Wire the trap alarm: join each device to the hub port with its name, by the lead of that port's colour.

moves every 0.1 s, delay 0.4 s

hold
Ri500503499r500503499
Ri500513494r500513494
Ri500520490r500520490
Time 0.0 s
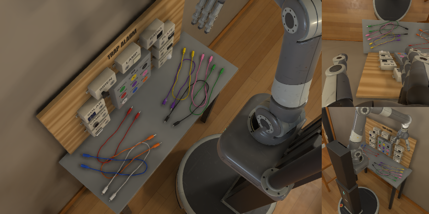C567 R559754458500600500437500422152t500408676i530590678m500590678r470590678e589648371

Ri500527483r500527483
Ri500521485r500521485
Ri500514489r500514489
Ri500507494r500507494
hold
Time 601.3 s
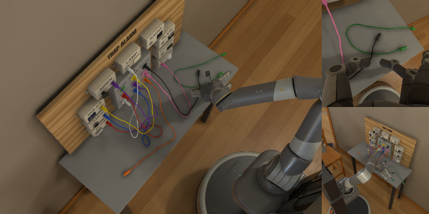C567 R563857428487578562595492530023t500476658i530624657m500522660r470621661e660757375

R493505512511507499500
R496503507507504499500
hold
hold
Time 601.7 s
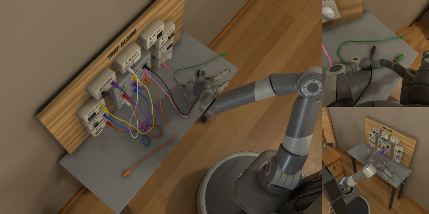C567 R560859439501561579599488509023t500476658i530624657m500522660r470624657e643761385

hold
hold
R498504504500506500500t500501500m500499500
R497508510499512500500t500503499i500497503m500494498r500497503
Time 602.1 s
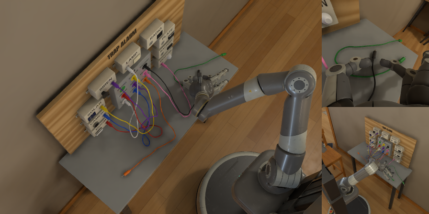C567 R558860441505554584599486503023t500476658i530624657m500522660r470625657e633763388

R497513515499510500500t500502500i500500501m500497499r500499500
R501515518500505500500t500504498i500495504m500494497r500497503e492517515
R502514516500502500500t500501500i500501499m500502501r500502498
R501511512i500503497
R501505505t500499501i500505496m500503502r500504496
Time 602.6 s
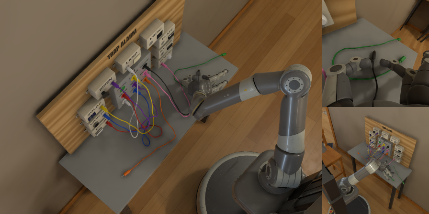C567 R558862444513554583599486494020t500477658i530624657m500520660r470624657e628765389

Ri500505496
Rr500504496
Ri500501499r500504496
Rt500504500i500501499m500496500r500502498
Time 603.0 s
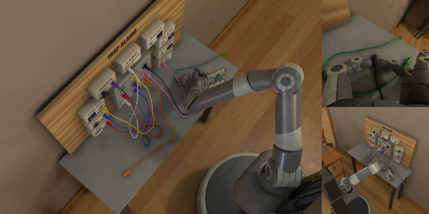C567 R558868450517554582598486489016t500479657i530621661m500518659r470623658e625771394

Rt500505500m500495500r500501499
Rm500495500
Rt500504500m500495500
Rt500503500m500495500
Rt500503500m500495500
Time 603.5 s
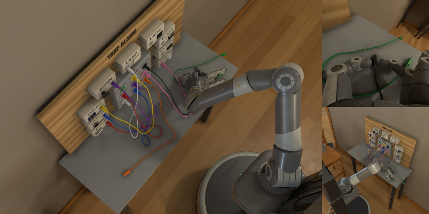C567 R558868450517554582598486489017t500479658i530623659m500519660r470624658e626771395

Rt500501499m500496498r500501499
Rt500505496i500498501m500490493r500498502
Rt500509494i500494505m500483489r500494505
Rt500511493i500492506m500482488r500490508
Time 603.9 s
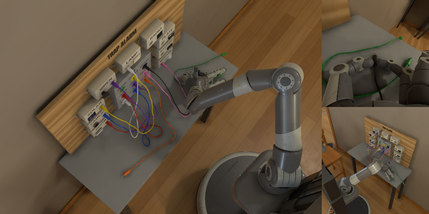C567 R558868450517554582598485489007t500483658i530623659m500513661r470624658e626771395

Rt500512493i500493505m500481488
Ri500496503r500492506
Ri500499501r500492506
hold
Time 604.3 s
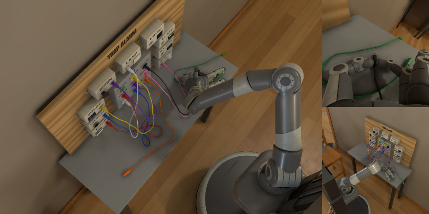C567 R558868450517554582598485489006t500483658i530616664m500512660r470622659e626771395

hold
R499486500501499502500t500517490m500474482r500492506
R499470499500497503500t500518489m500472480e518483486
R498458494499491503500i500499500m500471479r500492505e534478481
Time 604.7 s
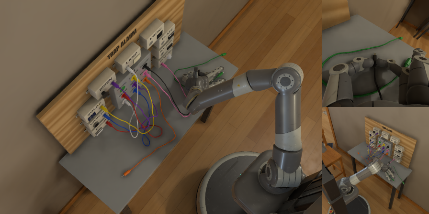C567 R559868450518554582598484489006t500483658i530609670m500513660r470620661e625771394

R497454491499485503500t500517490m500473481r500492505e540470469
R495458489499482503500t500518488i500499501m500470478r500492505e536465457
R493468488498481503500t500517489i500494503m500472480r500492505e532470457
R492475489497481503500i500495503m500471479r500492505e531478462
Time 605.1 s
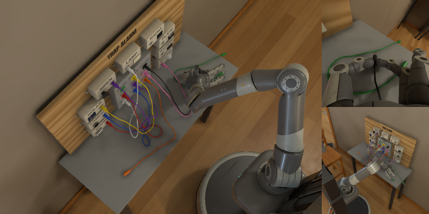C567 R558859450514555582599486493006t500484658i530609670m500513661r470613667e629767391

R491477489497480503500t500518488m500470478r500493504e535488473
R487476487497477502500i500497501r500496502e545504489
R482474487497473502500e554519504
R475473489498471503500e548526512
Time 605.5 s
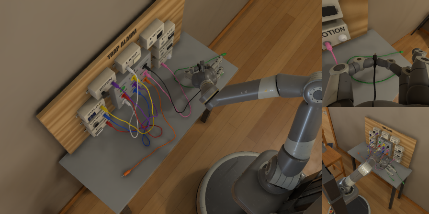C567 R555843445489557581598491519006t500484658i530604672m500513661r470603673e644754376

R462476495498470505500i500496502r500499500e532531525
R452484506499474505500e510535539
R449498520499484505500i500495502r500498501e486531545
R454507527499492503500e472524540
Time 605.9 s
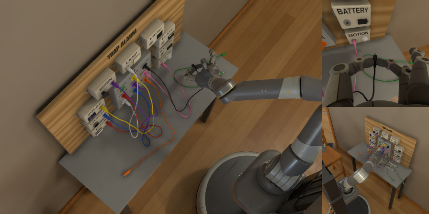C567 R548832439460560570584494553006t500484658i530600674m500513661r470597676e662754369

R464507525e472517529
R478504518e480511518
R490502508
Rm500471479r500499500
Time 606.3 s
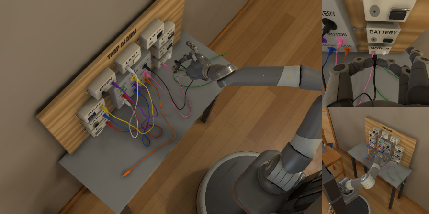C567 R527827443438558553564500577006t500484658i530595676m500513661r470596676e667766383

Rt500514491i500498501m500476483r500498501
Rt500511493i500494502m500480487r500496502
Rt500509495i500496502m500484491r500496501
Ri500499500r500499500
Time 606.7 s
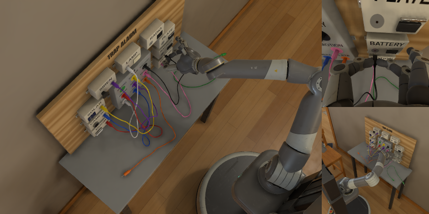C567 R519828449437558552563500578006t500484658i530594676m500513661r470595676e658771392

Ri500503499
Rr500503499
hold
Ri500512494r500512494
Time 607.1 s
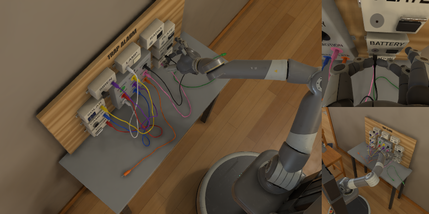C567 R519829449437557552563500577006t500484658i530590678m500513661r470591678e658771392

Ri500517491r500517491
Ri500517490r500517490
Ri500517489r500516489
Ri500515489r500516488
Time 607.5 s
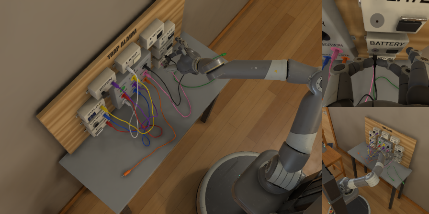C567 R519829449437558552563500577006t500484658i530593677m500512661r470594677e658771392

Ri500512491r500513490
Ri500509493r500509493
hold
hold
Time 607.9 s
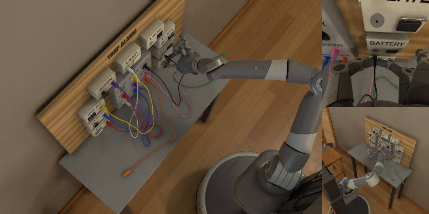C567 R519829449437558552563500577006t500484658i530615665m500512661r470615665e658771392

hold
R499500501501500502500
R498500502502500503500
R498501503
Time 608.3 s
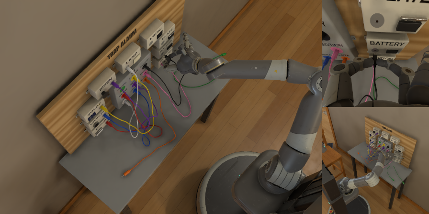C567 R519829449437558552563500577006t500484658i530626656m500512661r470626655e658771392

R497500503
R497500503
R497500503
R498500502
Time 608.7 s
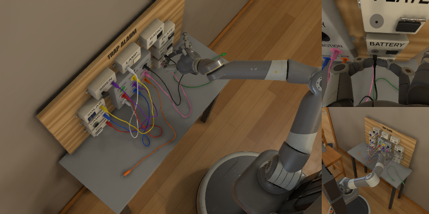C567 R518829450435555553563500577006t500484658i530626655m500512661r470626655e658772392

R498500501
hold
R498499501
R499499501
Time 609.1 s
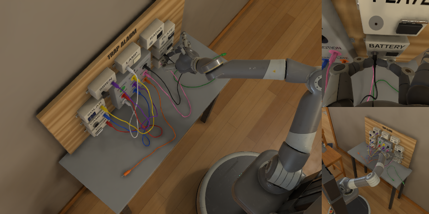C567 R517829451435555553563500577005t500484659i530626655m500512661r470626655e657773393

hold
hold
R501501498
R503503496
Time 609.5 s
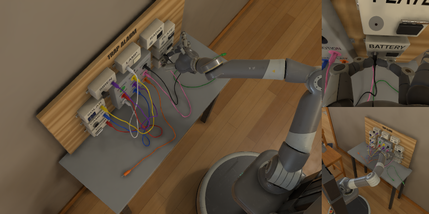C567 R517829451435555553563500577005t500484659i530626655m500512661r470626655e656773393

R504507495
R504511495
R502513497
R499514499e500509508
